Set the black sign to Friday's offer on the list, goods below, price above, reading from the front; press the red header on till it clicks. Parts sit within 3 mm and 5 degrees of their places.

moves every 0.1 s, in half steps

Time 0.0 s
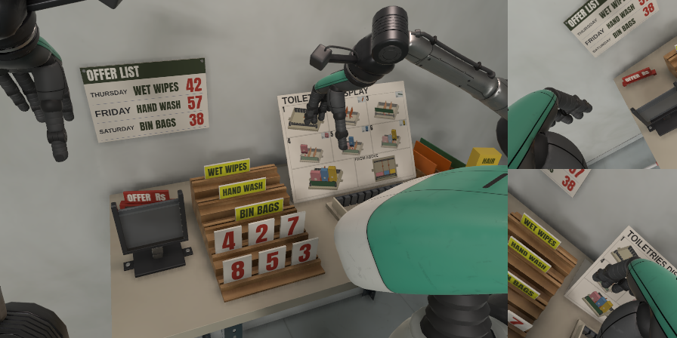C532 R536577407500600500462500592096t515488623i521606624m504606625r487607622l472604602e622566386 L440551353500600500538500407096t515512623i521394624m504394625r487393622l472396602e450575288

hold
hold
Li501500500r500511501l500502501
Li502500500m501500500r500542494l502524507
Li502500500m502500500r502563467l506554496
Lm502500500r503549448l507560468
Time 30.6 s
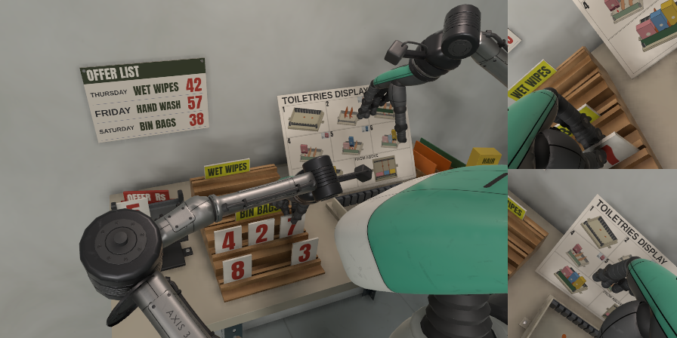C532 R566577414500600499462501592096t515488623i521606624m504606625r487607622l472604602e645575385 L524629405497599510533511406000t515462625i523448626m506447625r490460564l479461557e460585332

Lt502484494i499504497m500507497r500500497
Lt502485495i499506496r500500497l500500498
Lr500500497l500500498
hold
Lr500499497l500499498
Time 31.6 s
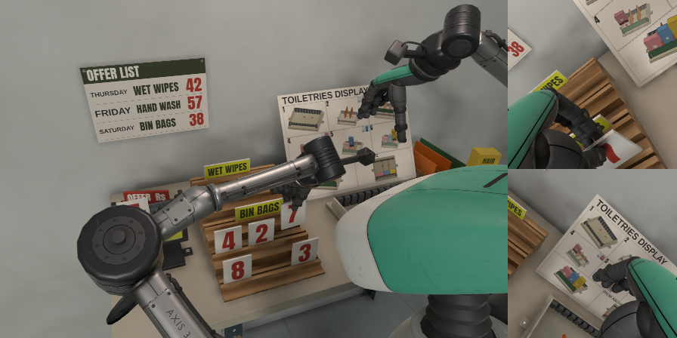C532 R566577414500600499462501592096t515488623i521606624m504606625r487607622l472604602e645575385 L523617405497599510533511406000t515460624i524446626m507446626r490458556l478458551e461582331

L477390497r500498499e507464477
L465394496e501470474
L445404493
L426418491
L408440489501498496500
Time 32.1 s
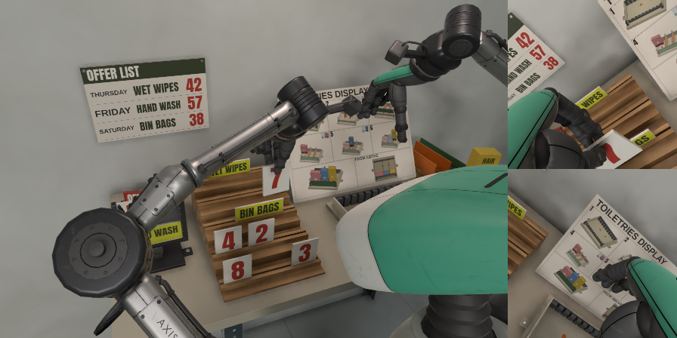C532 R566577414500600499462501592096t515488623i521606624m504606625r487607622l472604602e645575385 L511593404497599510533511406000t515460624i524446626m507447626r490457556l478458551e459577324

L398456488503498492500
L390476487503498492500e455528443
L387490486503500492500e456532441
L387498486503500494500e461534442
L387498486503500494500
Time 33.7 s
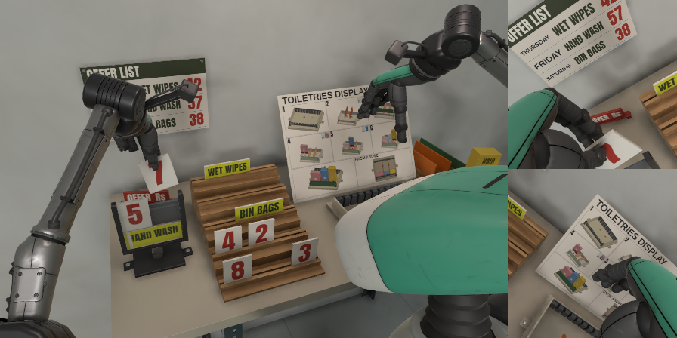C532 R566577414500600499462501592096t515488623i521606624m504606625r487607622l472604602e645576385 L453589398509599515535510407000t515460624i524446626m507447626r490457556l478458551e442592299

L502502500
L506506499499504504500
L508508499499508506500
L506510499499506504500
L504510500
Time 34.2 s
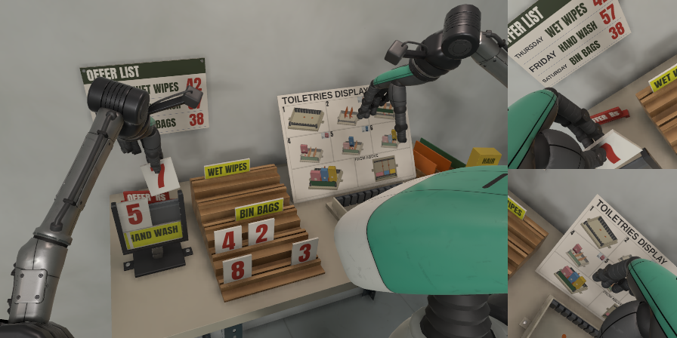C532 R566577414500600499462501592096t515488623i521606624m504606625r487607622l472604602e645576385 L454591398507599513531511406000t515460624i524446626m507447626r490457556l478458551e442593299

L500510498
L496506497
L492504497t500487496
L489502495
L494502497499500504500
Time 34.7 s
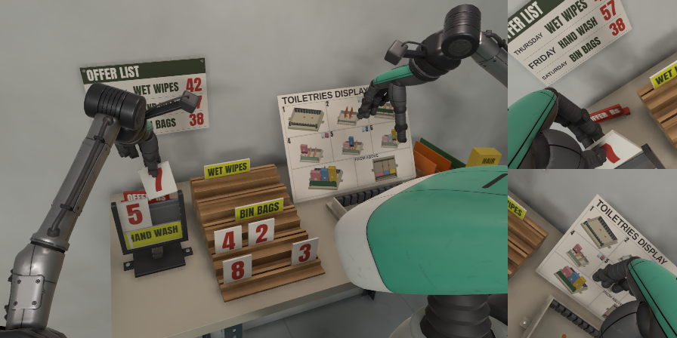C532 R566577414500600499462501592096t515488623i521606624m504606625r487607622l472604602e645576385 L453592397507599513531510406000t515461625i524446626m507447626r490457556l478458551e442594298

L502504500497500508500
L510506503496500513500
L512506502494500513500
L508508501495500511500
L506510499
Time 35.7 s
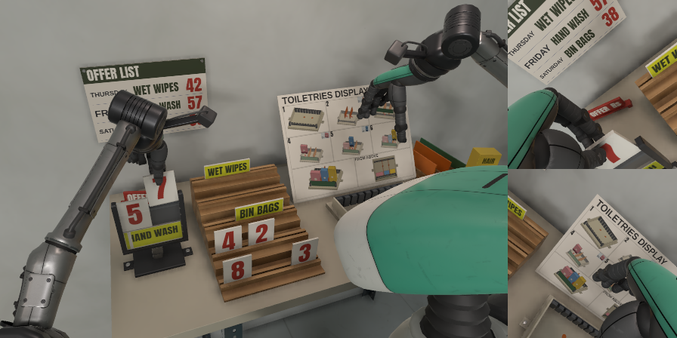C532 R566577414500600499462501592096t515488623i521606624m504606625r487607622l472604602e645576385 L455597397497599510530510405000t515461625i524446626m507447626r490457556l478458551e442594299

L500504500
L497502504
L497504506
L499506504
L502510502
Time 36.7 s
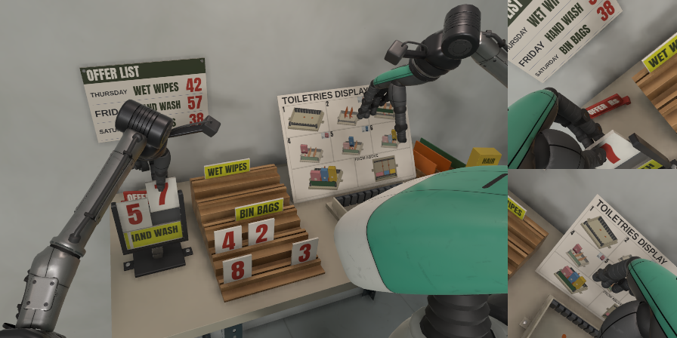C532 R566577414500600499462501592096t515488623i521606624m504606625r487607622l472604602e645576385 L455602398494599509530510405000t515461625i524446626m507447626r490457556l478458551e441595299

L502512500
L500512498
L500512498
L500510498
L500510500
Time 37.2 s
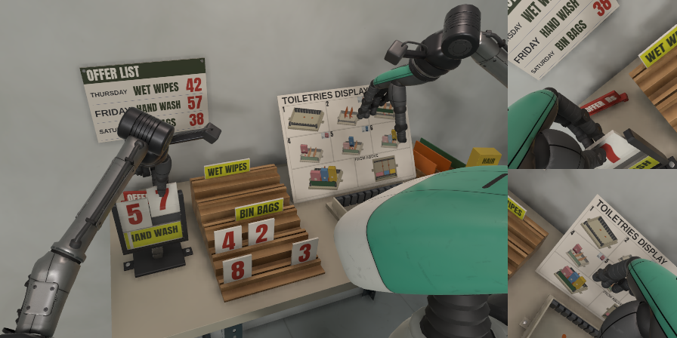C532 R566577414500600499462501592096t515488623i521606624m504606625r487607622l472604602e645576385 L455604398494600508530509405000t515461625i524446626m507447626r490457556l478458551e441597298

L500512500
L502512500
L502512500
L500510500
L500512500e499500492
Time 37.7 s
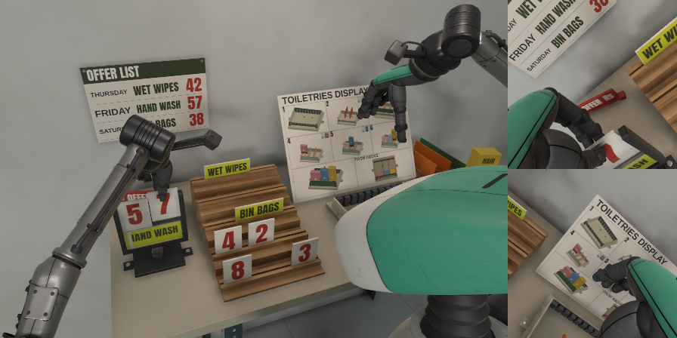C532 R566577414500600499462501592096t515488623i521606624m504606625r487607622l472604602e645576385 L455608398494600508530509405000t515461625i524446626m507447626r490457556l478458551e441598297

L500512498
L502510498
L500512498
L500510500
hold
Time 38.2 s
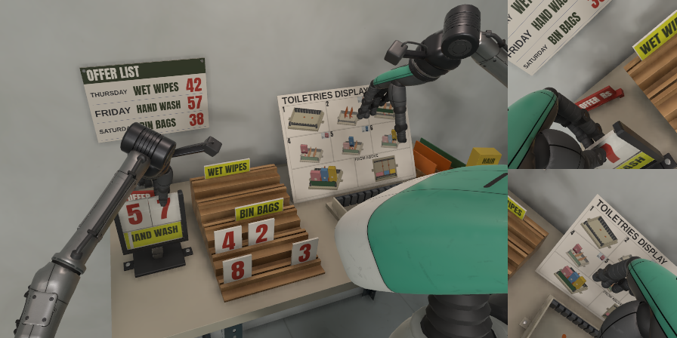C532 R566577414500600499462501592096t515488623i521606624m504606625r487607622l472604602e645575385 L455611398494600508530509405000t515461625i524446626m507447625r490457556l478458551e440598296

Lt501486495m499507497
hold
hold
L500500500t501492498i499504499m500504499
L500498500t500499500i500501500m500501500
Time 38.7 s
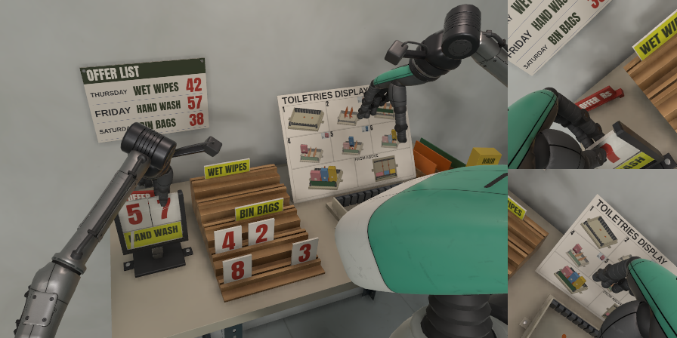C532 R566577414500600499462501592096t515488623i521606624m504606625r487607622l472604602e645575385 L455610398494600508530509405000t515461625i524446626m507447626r490457556l478458551e440598296

Lt500501500i500499500m500499500
L500496500t500501500i500498500m500498500
Lt500502499i500498499m500497499
L500492500t500502500i500497500
L502476502t500507500i500493500m500493500r500501502l500501501
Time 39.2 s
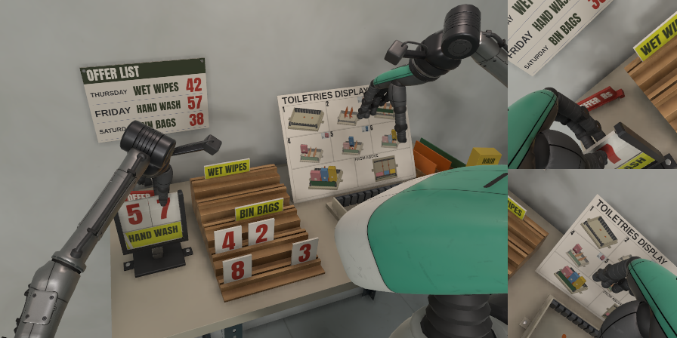C532 R566577414500600499462501592096t515488623i521606624m504606625r487607622l472604602e645575385 L455610398494600508530509405007t515464625i524442626m507443625r490457556l478458551e440598296

L503462510500502500500t500511500i500488500m500488500r500502506l501502505
L507468539502508500500r500501504l500501504
L511486573502512500500r500503504l500501502
L514506593502516498500r500502504l501502503e519488570
L514514597502516498500e522490568
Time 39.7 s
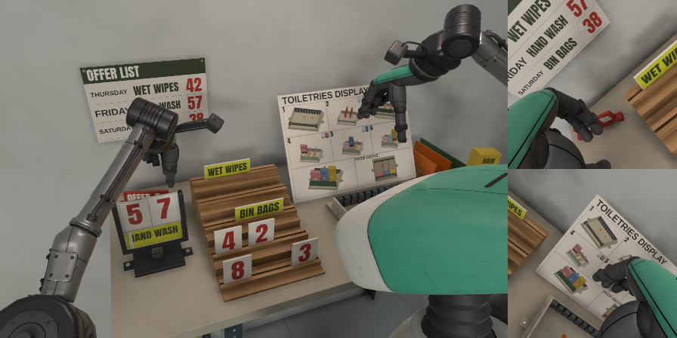C532 R566577414500600500462501592096t515488623i521606624m504606625r487607622l472604602e645575385 L457605413496600509522509403028t515474625i524431626m507432625r491461563l479461557e443595307

L511518587502516498500e524492564
L511516575502514500500r500500502l500500501
L507510558504510500500
L505506540504506500500r500499501l500499501
L502504518
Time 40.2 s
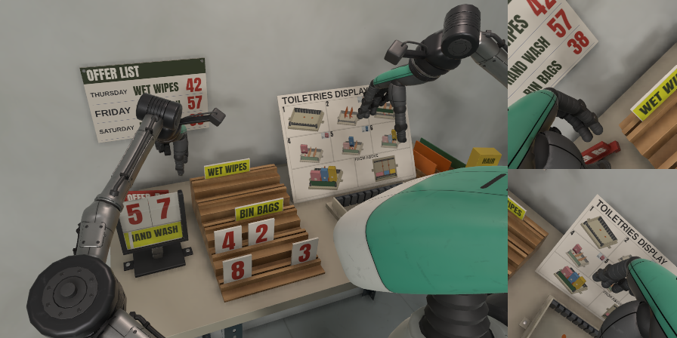C532 R566577414500600499462501592096t515488623i521606624m504606625r487607622l472604602e645576385 L460608428498599510513510401028t515475625i524431626m507432625r491460565l479461558e449594321

Ll500499501
hold
hold
L500498500 B502503499
B507512497
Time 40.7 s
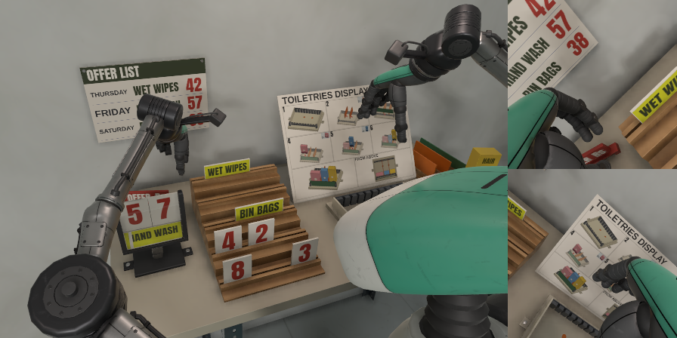C532 R566577414500600500462501592096t515488623i521606624m504606625r487607622l472604602e645576385 L460608429498599511512511401028t515475625i524431626m507432625r491460566l479461559e448594321

B515524495
B523537492
B530546490
B533552488
B534553488
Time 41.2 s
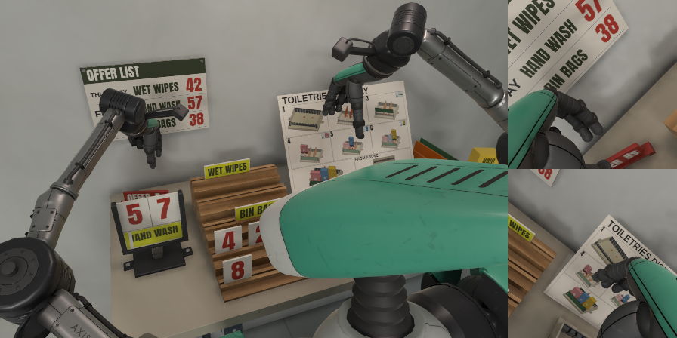C532 R545577419501600499465501594096t515488623i521606624m504606625r487607622l472604602e626576387 L439609437499599511509511401028t515475625i524431626m507432625r491460566l479461559e428594329

B533552488
B530547489
B524538491
B516526494
B508513498
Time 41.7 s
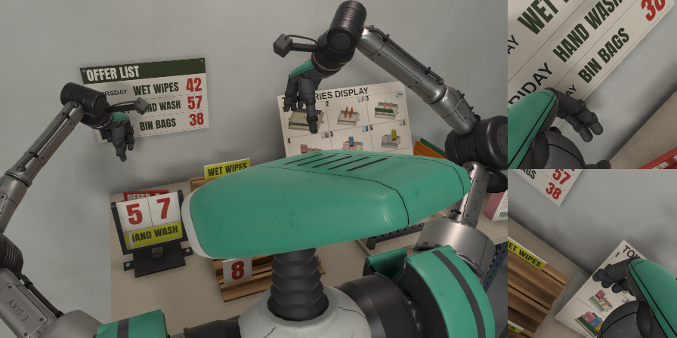C532 R526577424501600499468501595096t515488623i521606624m504606625r487607622l472604602e605576389 L421609445499599511506511401028t515475625i524431626m507432625r491460566l479461559e405594338

hold
hold
hold
hold
hold
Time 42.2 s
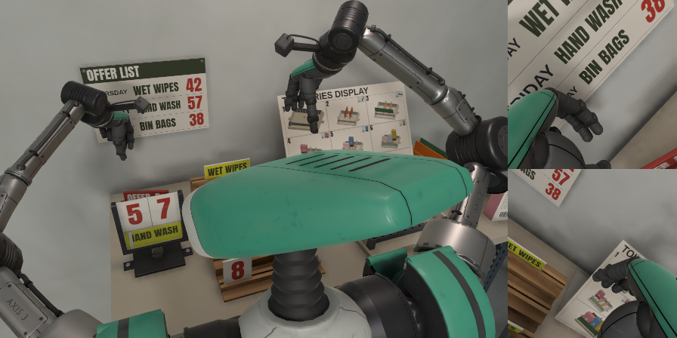C532 R526577424500600499467501595096t515488623i521606624m504606625r487607622l472604602e604576389 L422609444499599511506511401028t515475625i524431626m507432625r491460566l479461559e404594338

hold
hold
L510522499t500497500i500503500m500502500
L518548500t500494500i500506500m500505500
L527578503t500495500
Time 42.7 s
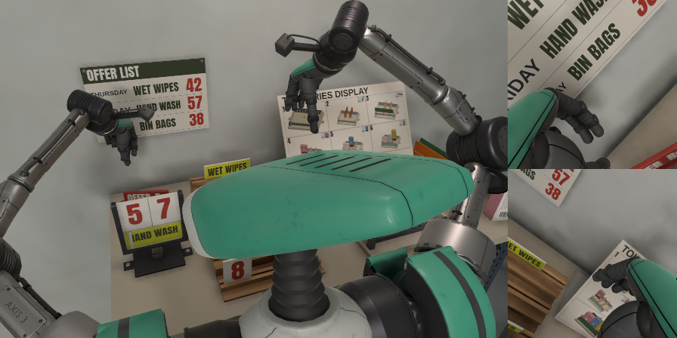C532 R526577424500600499467501595096t515488623i521606624m504606625r487607622l472604602e604576389 L424615444499599511507511401021t515471625i524436626m507435625r491460566l479461559e403596338

L531590502500498500500t500495499i500503499m499502499
L531590502t500499500i500501500m500501500e492526497
L524578501500498498500m500501500e494520497
L516568500
L510562499
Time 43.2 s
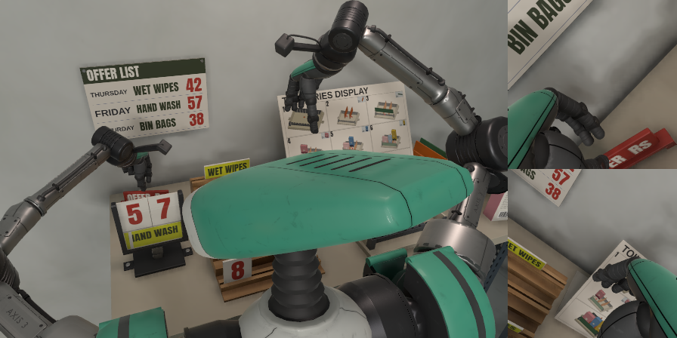C532 R527577424500600499467501595096t515488623i521606624m504606625r487607622l472604602e604576389 L430633445499599511508511401017t515469625i524437626m507437625r491460566l479461559e401602337

L504552500
L502540500
L498522498
L500508498
hold
hold
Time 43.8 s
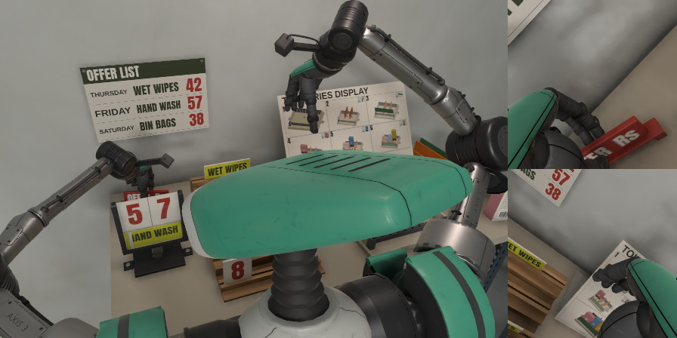C532 R526577424500600499467501595096t515488623i521606624m504606625r487607622l472604602e604576389 L430642445499599511508511401017t515469625i524437626m507437625r491460566l479461559e400606336

hold
Lt500494500i500506500m500504501
L500498500
Lt500494500i500507500m500505500
Lt500494499i500507499m500506499
Lt500499499i500502499m500506499
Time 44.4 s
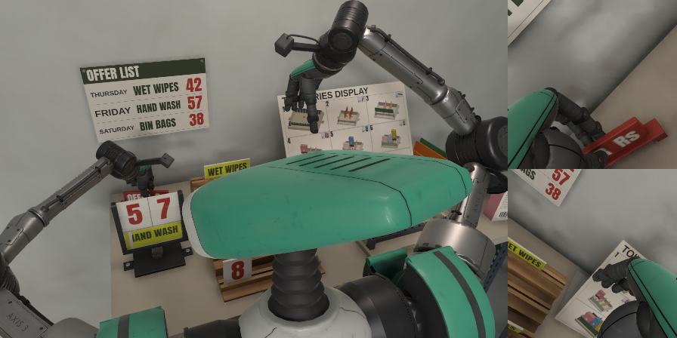C532 R526577424500600499467501595096t515488623i521606624m504606625r487607622l472604602e604576389 L430642445499599511508511401005t515464625i524444626m507443626r491460566l479461559e400606336

Lt500497499i499503499m500501499
Lt500491498i499504499m499501499
Lt501486496i499507498m499503498r500500497l500500497
Lt502485495i498508497m499506497l501500497
Lr500500497
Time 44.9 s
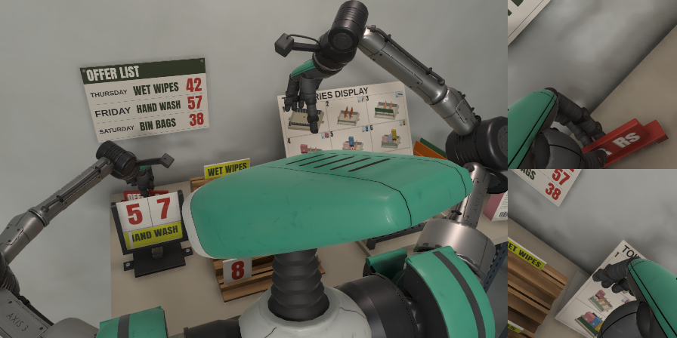C532 R526577424500600499467501595096t515488623i521606624m504606625r487607622l472604602e604576389 L430642445499599511508511401003t515462625i524445626m506443625r491460563l479461557e400606336

Li498508497r499500497l501499498
Ll500500498
Lr500500497l500500498
Lr500499497l500500498
hold
Lr500499498l500499498
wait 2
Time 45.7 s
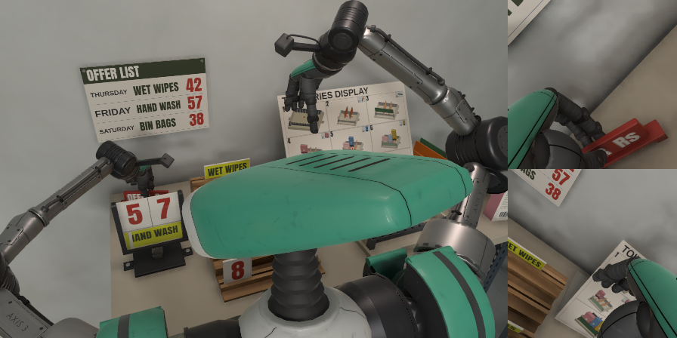C532 R526577424500600499467501595096t515488623i521606624m504606625r487607622l472604602e604576389 L430642445499599511508511401003t515462625i524445626m506443625r490459558l479460552e400606336

Lr500499499l500499499
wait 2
L500474496r499499499
L503446492
L509418475500496500500e501466490
L515408458500494500500e497460478
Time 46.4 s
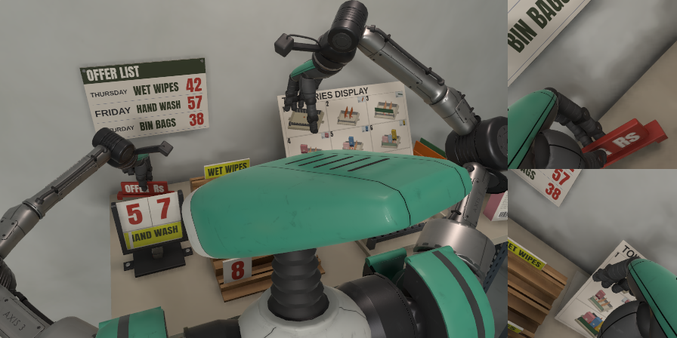C532 R526577424500600499467501595096t515488623i521606624m504606625r487607622l472604602e604576389 L431631442499599511509511401003t515462625i524445626m506443625r490457556l478458551e400602336

L520402447500492500500
L521402443500490500500
L523406439498488500500
L522408435498488500500
L527416426498488500500e501464472
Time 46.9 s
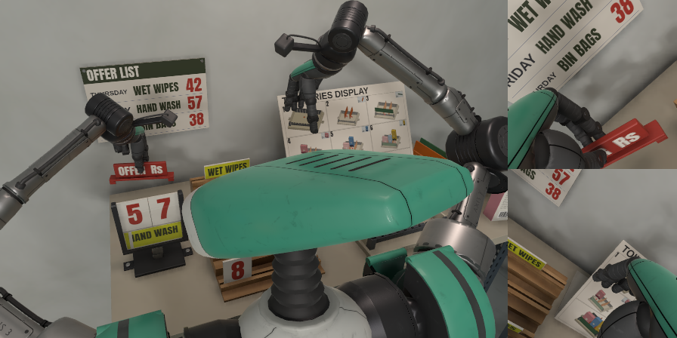C532 R526577424500600499467501595096t515488623i521606624m504606625r487607622l472604602e604576389 L436608427498599511518511402003t515462625i524445626m506443625r490457556l478458551e400594330

L530426418498486500500e500466470
L533440407498486500500e498472464
L534454403498486500500e496480464
L534472403498486500500e495484462
L531484411498488500500
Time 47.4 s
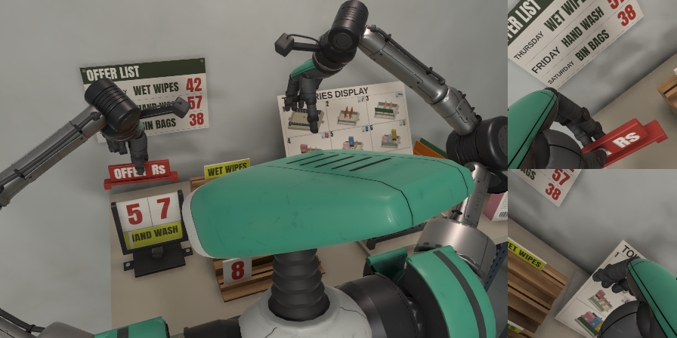C532 R526577424500600499467501595096t515488623i521606624m504606625r487607622l472604602e604576389 L444596404496599510530511405003t515462625i524445626m506443625r490457556l478458551e399588320

L524494433498490500500
L516498454
L509502477498496500500
hold
L502500498
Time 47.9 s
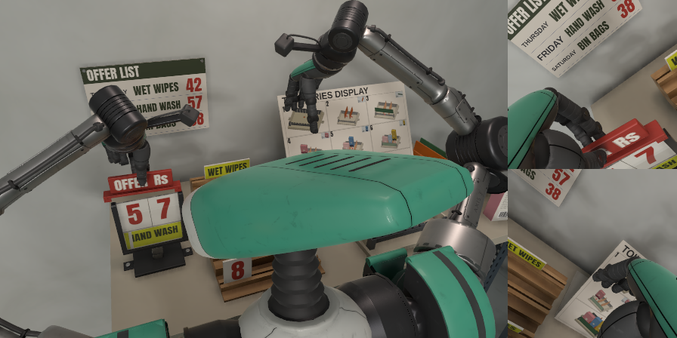C532 R526577424500600499467501595096t515488623i521606624m504606625r487607622l472604602e604576389 L447596396496599510534511407003t515462625i524445626m506443625r490457556l478458551e398587317

hold
hold
L502500500500500498500
L504502500500496496500
L506506501499494494500
L506508501
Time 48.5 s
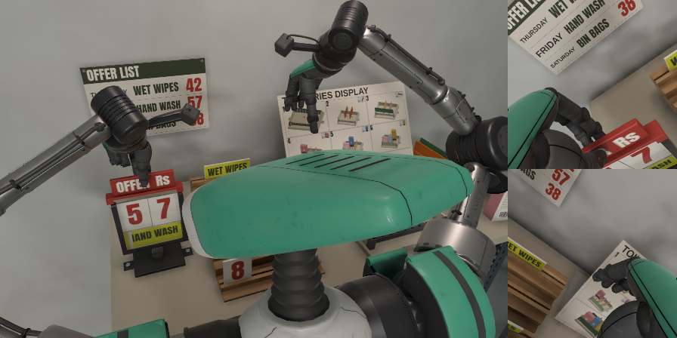C532 R526577424500600499467501595096t515488623i521606624m504606625r487607622l472604602e604576389 L448597395498600509536509407003t515462625i524445626m506443625r490457556l478458551e398587317

L504510500500498498500
L502510498
L500510498
L500510500
L500510500
